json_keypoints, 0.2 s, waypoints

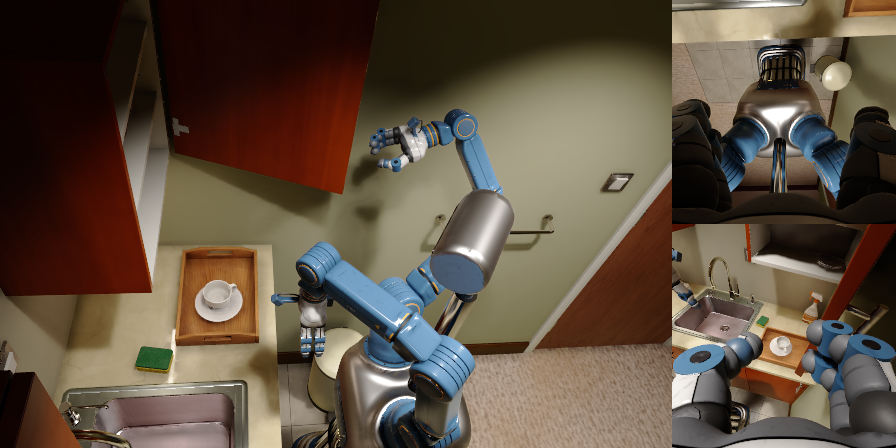R 99 -405 636, 93 16 -33, 19 -98 9, 34, tips 0 -29 116, 15 28 117, -16 28 117. L 307 -34 451, 0 0 -100, 0 -100 0, 115, tips 0 72 116, 15 -71 117, -15 -71 117. Camera 472 614 1532, -18 -65 -74, -98 14 13
{"right": {"points": [-13.4, -423.3, 675.3, 93.3, -378.2, 633.9, 103.8, -431.3, 638.6], "thumb": [0.0, -29.4, 115.6], "index": [15.2, 27.6, 117.5], "middle": [-15.5, 27.5, 117.0]}, "left": {"points": [307.3, -34.3, 571.0, 307.3, -101.7, 451.1, 307.3, 32.9, 451.0], "thumb": [0.0, 72.0, 115.6], "index": [15.2, -70.7, 117.3], "middle": [-15.2, -70.7, 117.3]}}

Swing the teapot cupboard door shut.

{"right": {"points": [-15.8, -469.2, 700.9, 90.5, -422.6, 659.8, 101.5, -476.4, 664.3], "thumb": [0.0, -29.5, 115.6], "index": [14.9, 28.3, 117.7], "middle": [-15.5, 28.0, 117.6]}, "left": {"points": [307.7, -34.4, 570.9, 307.7, -101.7, 450.9, 307.7, 32.9, 450.9]}}
